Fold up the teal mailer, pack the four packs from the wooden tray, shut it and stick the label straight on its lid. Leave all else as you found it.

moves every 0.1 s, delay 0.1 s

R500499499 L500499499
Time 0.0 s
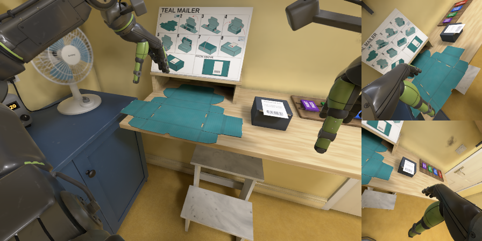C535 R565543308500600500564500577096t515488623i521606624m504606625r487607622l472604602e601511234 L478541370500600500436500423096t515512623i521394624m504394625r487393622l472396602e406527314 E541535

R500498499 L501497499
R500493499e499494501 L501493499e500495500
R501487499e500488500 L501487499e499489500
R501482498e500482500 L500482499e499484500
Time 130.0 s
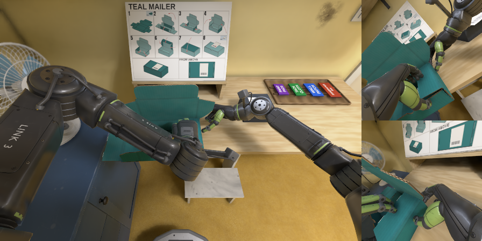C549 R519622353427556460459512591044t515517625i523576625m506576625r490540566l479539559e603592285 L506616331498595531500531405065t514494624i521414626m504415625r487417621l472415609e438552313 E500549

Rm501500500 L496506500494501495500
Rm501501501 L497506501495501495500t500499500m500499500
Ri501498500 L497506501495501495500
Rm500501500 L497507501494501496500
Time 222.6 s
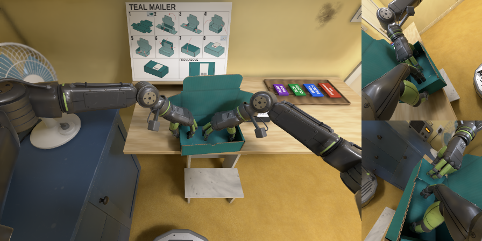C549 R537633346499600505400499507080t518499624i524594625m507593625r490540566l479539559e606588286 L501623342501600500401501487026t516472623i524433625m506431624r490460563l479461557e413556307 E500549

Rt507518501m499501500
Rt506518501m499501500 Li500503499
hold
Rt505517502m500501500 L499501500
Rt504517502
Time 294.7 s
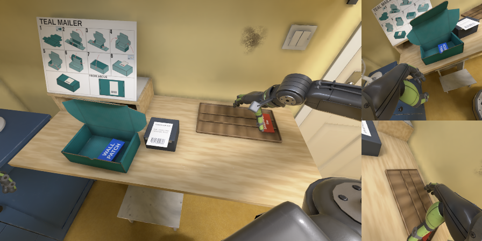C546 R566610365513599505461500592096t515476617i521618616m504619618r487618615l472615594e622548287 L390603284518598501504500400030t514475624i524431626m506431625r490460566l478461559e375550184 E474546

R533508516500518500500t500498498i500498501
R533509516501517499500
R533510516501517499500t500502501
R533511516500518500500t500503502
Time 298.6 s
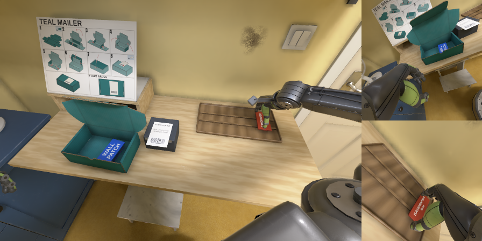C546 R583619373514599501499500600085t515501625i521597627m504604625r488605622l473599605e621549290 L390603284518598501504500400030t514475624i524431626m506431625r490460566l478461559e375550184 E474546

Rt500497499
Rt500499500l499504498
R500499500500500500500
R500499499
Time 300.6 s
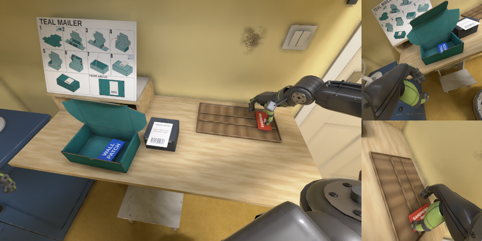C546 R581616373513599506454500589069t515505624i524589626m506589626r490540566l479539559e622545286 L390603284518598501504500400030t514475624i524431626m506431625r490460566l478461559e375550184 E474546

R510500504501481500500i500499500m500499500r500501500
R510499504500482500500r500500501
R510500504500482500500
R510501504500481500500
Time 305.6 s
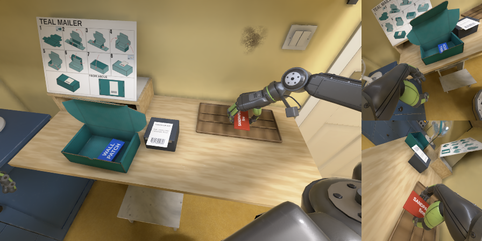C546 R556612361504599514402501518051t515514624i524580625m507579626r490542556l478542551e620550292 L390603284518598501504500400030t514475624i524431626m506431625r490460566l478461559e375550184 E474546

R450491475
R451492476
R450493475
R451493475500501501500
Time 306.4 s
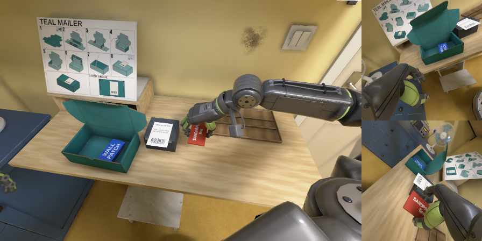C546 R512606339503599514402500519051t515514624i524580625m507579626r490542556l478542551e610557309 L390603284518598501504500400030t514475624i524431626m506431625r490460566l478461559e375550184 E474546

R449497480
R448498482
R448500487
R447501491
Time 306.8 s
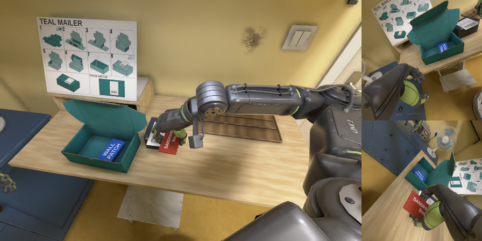C546 R490606331503599513402500519051t515514624i524580625m507579626r490542556l478542551e590564326 L391603284518598501504500400030t514475624i524431626m506431625r490460566l478461559e375550184 E474546

R446501496
R447501500e444504517
R447502504
R448503508
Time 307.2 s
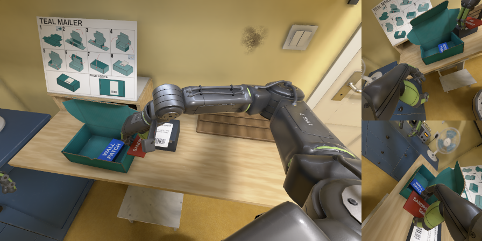C546 R465607330503599513402501519051t515514624i524580625m507579626r490542556l478542551e565568335 L391603284518598501504500400030t514475624i524431626m506431625r490460566l478461559e376550184 E474546

R448505510
R450508512
R455516513
R462522513
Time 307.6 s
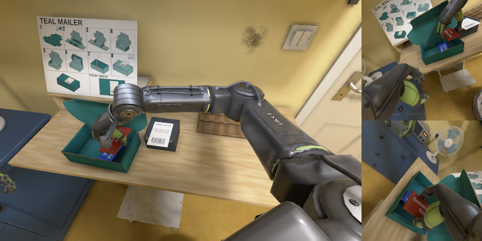C546 R442610334503599513402501519051t515514624i524580625m507579626r490542556l478542551e542569336 L391603284518598501504500400030t514475624i524431626m506431625r490460566l478461559e376550184 E474546

R479516508
hold
hold
hold
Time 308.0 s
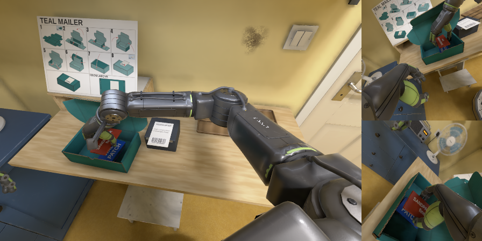C546 R434615337503599514402501519051t515514624i524580625m507579626r490542556l478542551e532572334 L391603284518598501504500400030t514475624i524431626m506431625r490460566l478461559e376550184 E474546

Rt501518497r500501500
hold
R501499501
R502499501
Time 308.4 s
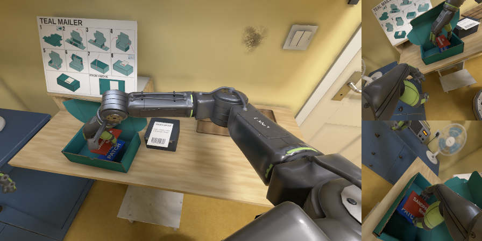C546 R434616337503599514402500519051t515514624i524580625m507579626r490543556l478542551e532572334 L391603284518598501504500400030t514475624i524431626m506431625r490460566l478461559e376550184 E474546

hold
hold
hold
hold
R502511499
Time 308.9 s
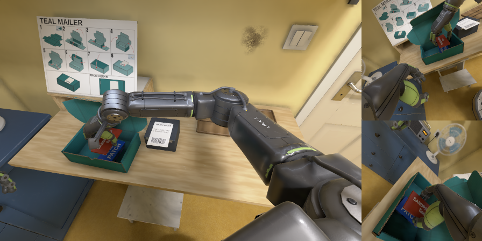C546 R434616337503599514402500519051t515514624i524580625m507579626r490543556l478542551e532572334 L391603284518598501504500400030t514475624i524431626m506431625r490460566l478461559e376550184 E474546

R503523499
R503525499
R503520500e501507498
R502514499
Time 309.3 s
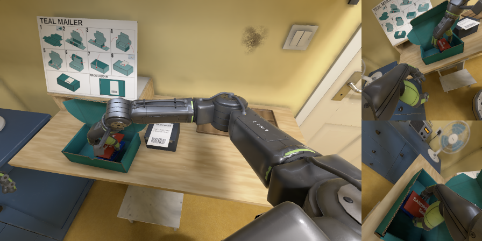C546 R435624337503599513402500519051t516514624i524580625m507579626r490543556l478542551e533577333 L391603284518598501504500400030t514475624i524431626m506431625r490460566l478461559e376550184 E474546

R502509499
hold
hold
hold
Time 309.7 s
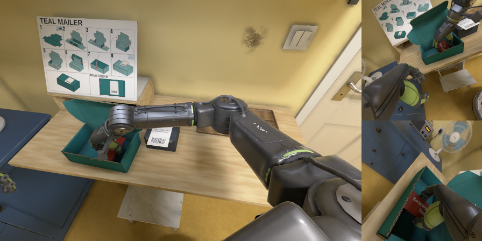C546 R435628337502599514402499519051t515514624i523580625m507579626r490543556l478542551e533578333 L391603284518598501504500400030t514475624i524431626m506431625r490460566l478461559e376550184 E474546

R502503500t501514499i500495500m499491498
Rt500505500i500498500m500497500
Rt500499500i500501500m500501500
Rt500497500i500504500m500504500
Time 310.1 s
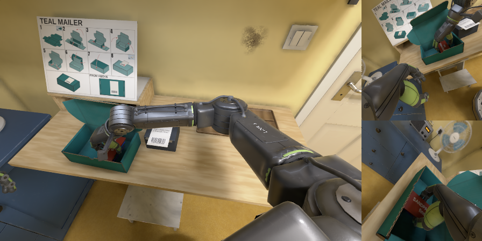C546 R435628337502599514402499519052t515513624i523580625m506579626r490543556l478542551e534578333 L391603284518598501504500400030t514475624i524431626m506431625r490460566l478461559e376550184 E474546

Rt500496500i500506500m500505500
Rt500493500i500509501m500508500r500498503l500499504
Rt500495500i501508501m500505500r500497504l500499503
Rt500498500i501506500m500503499r500498507l501498505
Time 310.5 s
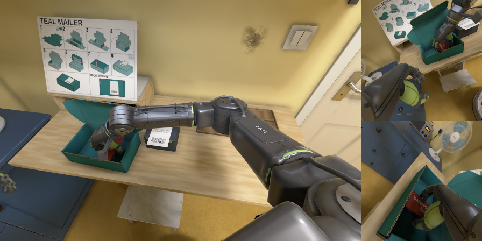C546 R435628337502599514402499519063t515508624i523586625m506586626r490542557l478541551e534578333 L391603284518598501504500400030t514475624i524431626m506431625r490460566l478461559e376550184 E474546

Rm500500499l500500503
Rr500500504l500500503
Rm500498500r500500502l500500503
R501499499i500499500r500500502l500500502
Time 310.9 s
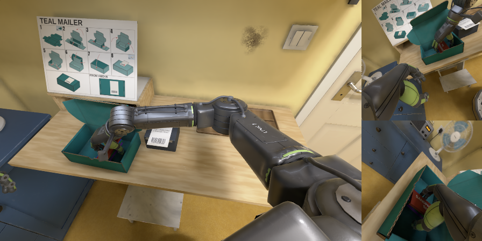C546 R435628337502599514402500519069t515506624i524591625m506589625r490540564l478540556e534578332 L391603284518598501504500400030t514475624i524431626m506431625r490460566l478461559e376550184 E474546

hold
Ri500498500l501499501
Rl501499501
Ri500498501
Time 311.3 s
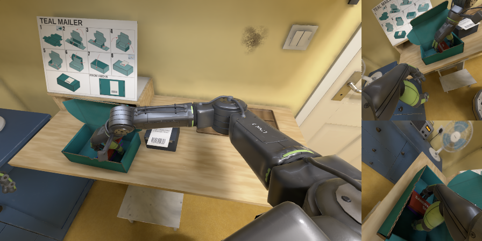C546 R435628337503599514402500519068t515506624i524590625m506588625r490540566l478540559e534578332 L391603284518598501504500400030t514475624i524431626m506431625r490460566l478461559e376550184 E474546

hold
hold
R502498500i501498500
R501495500
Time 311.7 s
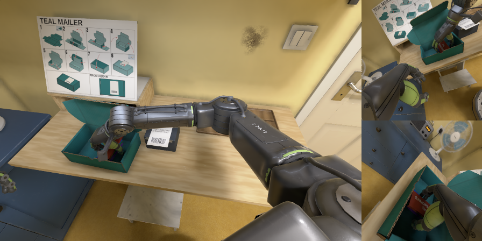C546 R435628337502599514402500519067t515506624i523589626m506587625r490540566l479539559e533578333 L391603284518598501504500400030t514475624i524431626m506431625r490460566l478461559e376550184 E474546

R501493500
R500491499i500499500
R501478496
R502460492
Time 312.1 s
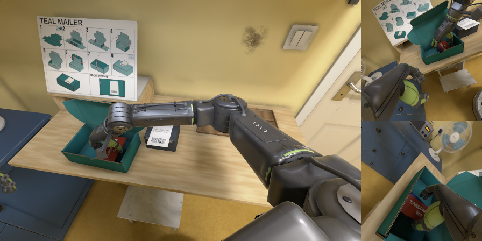C546 R435625337503599514402500519066t515506624i524587626m506587625r490540566l479539559e533577333 L391603284518598501504500400030t514475624i524431626m506431625r490460566l478461559e376550184 E474546

R504451486
R507453478
R517459476498503501500
R530467479495506503500e523487506
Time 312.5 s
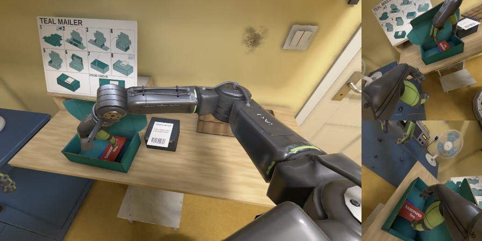C546 R436607331502599514402500519066t515506624i524587626m506587625r490540566l479539559e533569335 L391603284518598501504500400030t514475624i524431626m506431625r490460566l478461559e376550184 E474546

R542475487493509505500
R550481494491511506500
R552487499490512507500 L506494501501497497500
R552490503490513507500 L511487503502492491500
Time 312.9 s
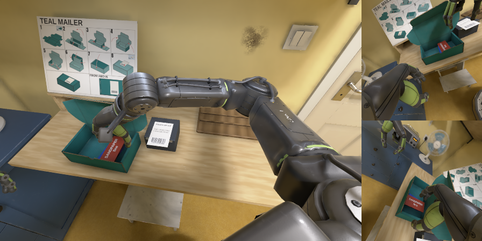C546 R455595325495600503406494534066t515506624i524587626m506587625r490540566l479539559e549566337 L391603284519598501504500400030t514475624i524431626m506431625r490460566l478461559e376550184 E474546

R549491506489513507500 L514484504503489488500
R545493508489513507500 L514484504503489488500
R542494510489513508500e554497480 L514483504503489488500
R539494512490513508500e552494477 L515483504503489488500
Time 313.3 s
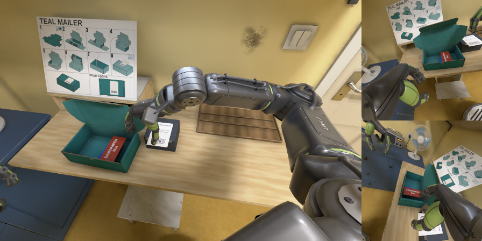C546 R475592327483598490416491553066t515506624i524587626m506587625r490540566l479539559e574568333 L397596286534593510520503402030t514475624i524431626m506431625r490460566l478461559e376551182 E474546

R538495513490513507500 L515484504503489488500
R537496513490513507500 L514484504503489487500
R536495513490513508500 L515484504503489487500
R535495514490513508500 L515484503503490488500
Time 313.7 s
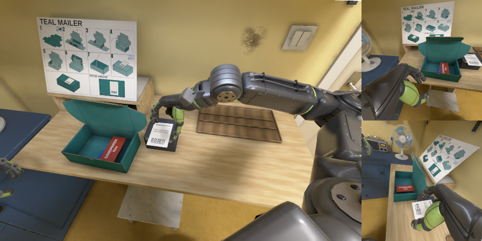C546 R490590333468593480429491570066t515506624i524587626m506587625r490540566l479539559e595565322 L403589289549584521537502407030t514475624i524431626m506431625r490460566l478461559e377551180 E474546

R535496514489513507500 L511488502502493492500
R534496515489513507500
R533497515490513508500 L501499500500499499500
R532497515491513508500 L500500499
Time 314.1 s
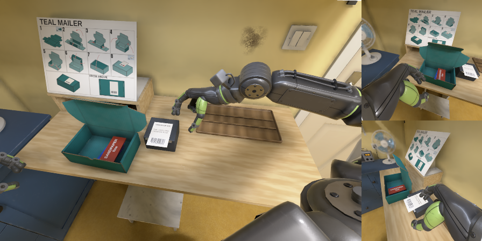C546 R504588339453584473446496584066t515506624i524587626m506587625r490540566l479539559e611558308 L407585290555579528545500411030t514475624i524431626m506431625r490460566l478461559e377552180 E474546

R522497510494509505500
R509498503
hold
R499500500
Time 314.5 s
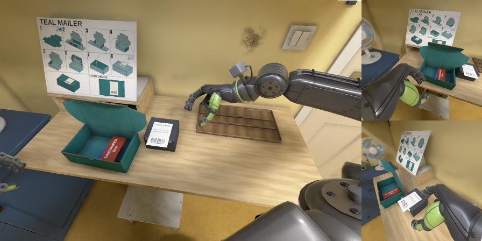C546 R512587343445579473455499589066t515506624i524587626m506587625r490540566l479539559e617552299 L407586290555579528545500411030t514475624i524431626m506431625r490460566l478461559e377552180 E474546

hold
B500503497
B501510490
R499498498500500500500 B503519480
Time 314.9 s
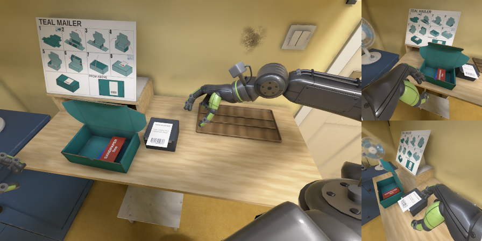C546 R511587343445579473455500589066t515506624i524587626m506587625r490540566l479539559e616552300 L407586290555579528545500411030t514475624i524431626m506431625r490460566l478461559e377552179 E474546

B504529471
B505537463
B506544456
B508550450
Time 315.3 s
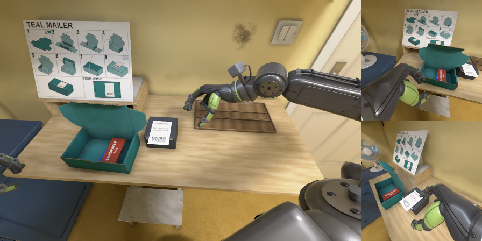C546 R511587343445579473455500589066t515506624i524587626m506587625r490540566l479539559e617553302 L406586290555579528545500411030t514475624i524431626m506431625r490460566l478461559e379552178 E474546

B509555444
R499500501 B509557441
B510560439
B511561438
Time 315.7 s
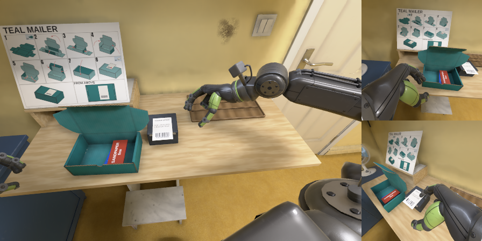C546 R511587343445579473455500589066t515506624i524587626m506587625r490540566l479539559e618553303 L407586290555579528545500411030t514475624i524431626m506431625r490460566l478461559e381552178 E474546

B510561438
B509558441
B509555444
B509550448
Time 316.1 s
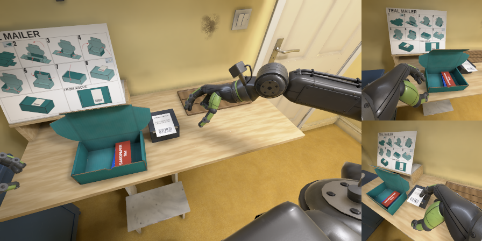C546 R512587343445579473455500589066t515506624i524587626m506587625r490540566l479539559e619553303 L407586290555579528545500411030t514475624i524431626m506431625r490460566l478461559e381552179 E474546

B507544454
B505538462
B504530471
L503498500 B503521479
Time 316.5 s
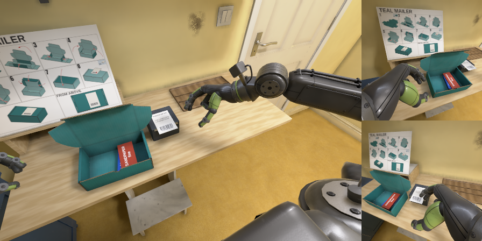C546 R512587343445579473455500589066t515506624i524587626m506587625r490540566l479539559e619552301 L408586290555579528545500411030t514475624i524431626m506431625r490460566l478461559e380552179 E474546

B501512488
hold
hold
hold
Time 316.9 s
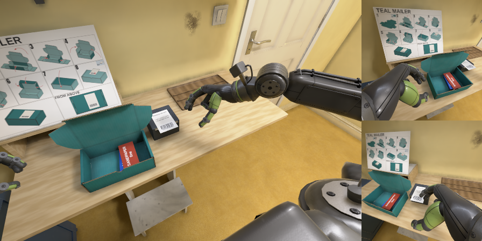C546 R512587343445579473455500589066t515506624i524587626m506587625r490540566l479539559e618552299 L408586290555579528545500411030t514475624i524431626m506431625r490460566l478461559e377551180 E474546

hold
hold
hold
hold
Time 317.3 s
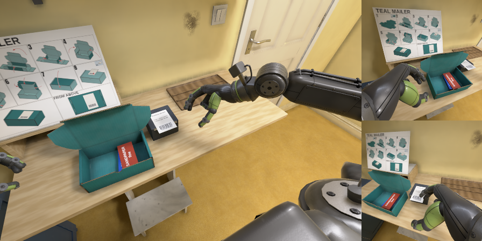C546 R511587343445579473455500589066t515506624i524587626m506587625r490540566l479539559e617553299 L407586290555579528545500411030t514475624i524431626m506431625r490460566l478461559e377552180 E474546

hold
hold
E505501
E526503
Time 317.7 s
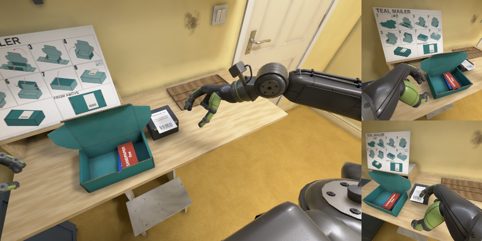C546 R511587343445579473455500589066t515506624i524587626m506587625r490540566l479539559e617553299 L407586290555579528545500411030t514475624i524431626m506431625r490460566l478461559e377552180 E474546

E556507
E582509
E589510
E574508
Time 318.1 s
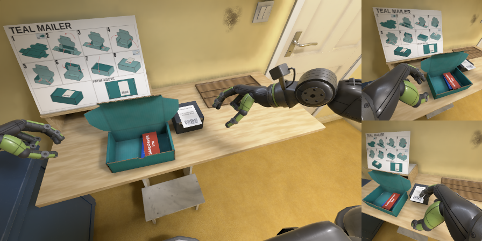C548 R538586338440579487478500597066t515506624i524587626m506587625r490540566l479539559e630552270 L424585312560579514522500403030t514475624i524431626m506431625r490460566l478461559e368551212 E488547

hold
hold
hold
hold
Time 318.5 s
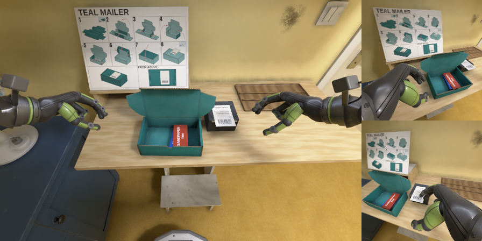C549 R559586328439579499498500600066t515506624i524587626m506587625r490540566l479539559e635552244 L442585326562579501502500400030t514475624i524431626m506431625r490460566l478461559e367551239 E500549

hold
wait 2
R492496516500501504500t500509500i500491500m500490500 L497497519500500496500
R484494534500501508500t500512500i500489500m500488500 L495495538500500493500
R480496542500501508500t500511500i500489500m500488500 L496497546500501492500
